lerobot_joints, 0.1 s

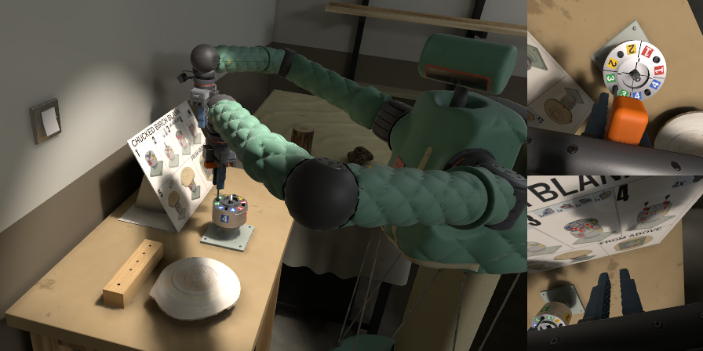R joints 107 62 -93 111 -79 98 -105, 707 -359 241, 0 0 -100, -43 -90 0, 14. L joints 104 23 -96 106 101 -85 -82, 682 -77 171, 0 -1 -100, -27 96 0, 19. Torso joints 630. Camera 823 977 739, -22 -87 -45, -98 20 10
{"right_j1.pos": 106.9, "right_j2.pos": 62.1, "right_j3.pos": -93.4, "right_j4.pos": 110.6, "right_j5.pos": -78.9, "right_j6.pos": 98.0, "right_j7.pos": -105.5, "right_grip.pos": 13, "left_j1.pos": 103.6, "left_j2.pos": 22.7, "left_j3.pos": -96.3, "left_j4.pos": 106.4, "left_j5.pos": 101.4, "left_j6.pos": -85.0, "left_j7.pos": -82.0, "left_grip.pos": 17, "t1.pos": 630.0}

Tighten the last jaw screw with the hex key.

{"right_j1.pos": 106.9, "right_j2.pos": 62.1, "right_j3.pos": -93.4, "right_j4.pos": 110.6, "right_j5.pos": -79.0, "right_j6.pos": 98.0, "right_j7.pos": -105.5, "right_grip.pos": 13, "left_j1.pos": 103.5, "left_j2.pos": 22.8, "left_j3.pos": -96.3, "left_j4.pos": 106.5, "left_j5.pos": 101.2, "left_j6.pos": -85.1, "left_j7.pos": -83.0, "left_grip.pos": 0, "t1.pos": 630.1}
